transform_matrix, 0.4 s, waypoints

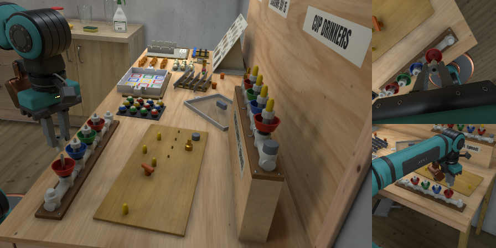R 435 -110 150, -1 0 -100, -46 -89 0, 24. Camera 729 -625 496, -3 88 -48, 100 6 6
matrix: 0.886 -0.465 -0.005 0.435 -0.465 -0.886 -0.001 -0.110 -0.004 0.004 -1.000 0.150; gripper: 0.024

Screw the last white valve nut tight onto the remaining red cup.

matrix: 0.893 -0.449 -0.006 0.435 -0.449 -0.893 -0.001 -0.109 -0.005 0.004 -1.000 0.119; gripper: 0.019
